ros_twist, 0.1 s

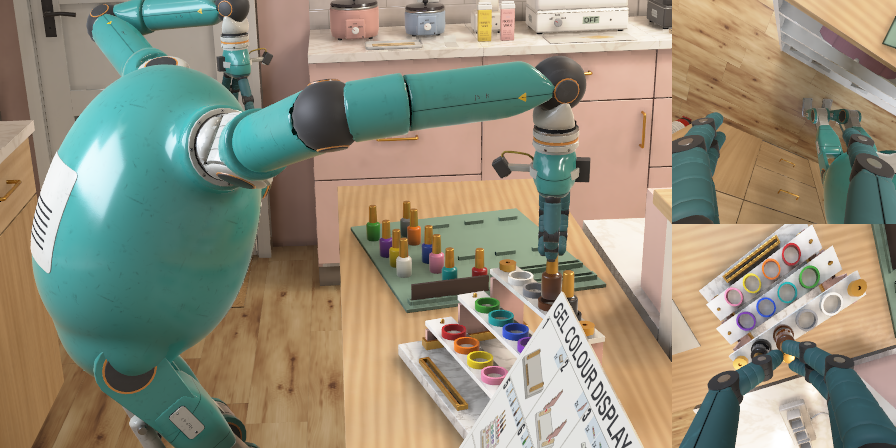R 372 -635 222, 4 6 -100, 62 78 7, 1, tips 0 -9 145, 12 6 146, -12 12 147. L 265 350 218, 0 0 -100, 0 -100 0, 126, tips 0 75 145, 12 -74 147, -12 -74 147. Base. Camera -430 -1718 750, 38 86 -34, 91 -42 -4

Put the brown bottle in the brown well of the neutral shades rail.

right_twist: {linear: {x: 0.007, y: 0.002, z: -0.010}, angular: {x: 0.00, y: 0.00, z: 0.00}}
right_gripper: {position: 0.000}
right_thumb: {thumb_x: 0.000, thumb_y: 0.000, thumb_z: 0.000}
right_index: {index_x: 0.000, index_y: 0.000, index_z: 0.000}
right_middle: {middle_x: 0.000, middle_y: 0.000, middle_z: 0.000}
left_twist: {linear: {x: 0.000, y: 0.000, z: 0.000}, angular: {x: 0.00, y: 0.00, z: 0.00}}
left_gripper: {position: 0.126}
left_thumb: {thumb_x: 0.000, thumb_y: 0.000, thumb_z: 0.000}
left_index: {index_x: 0.000, index_y: 0.000, index_z: 0.000}
left_middle: {middle_x: 0.000, middle_y: 0.000, middle_z: 0.000}
cmd_vel: {linear: {x: 0.000, y: 0.000}, angular: {z: 0.00}}
